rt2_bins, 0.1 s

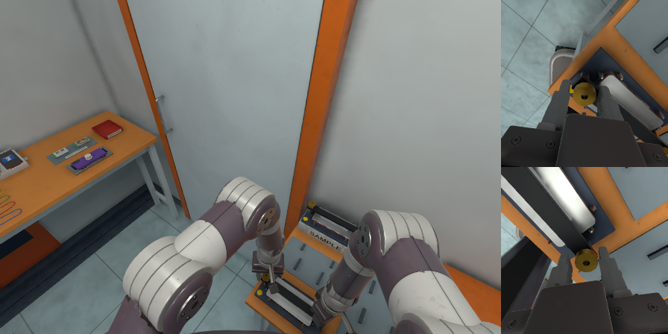R 254 -202 72, -1 1 -100, 51 -86 -1, 38. L 367 -32 72, 0 0 -100, -3 -100 0, 38. Base. Camera 24 3 903, 72 4 -69, 5 -100 0

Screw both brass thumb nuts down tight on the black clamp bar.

0 128 127 128 130 128 166 151 128 128 128 128 128 168 151 128 128 128
